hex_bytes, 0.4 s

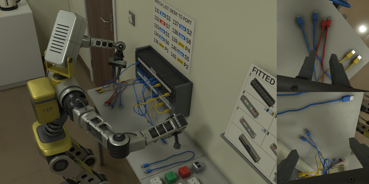R 126 1060 1131, -23 85 48, -90 0 -43, 100. L -159 1104 1751, -19 90 -40, -90 0 43, 28. Base. Camera 1245, 0 57 82, 100 0 0

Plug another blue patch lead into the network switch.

8008008008008008001647E7639B899C7BAA576BF3800800800
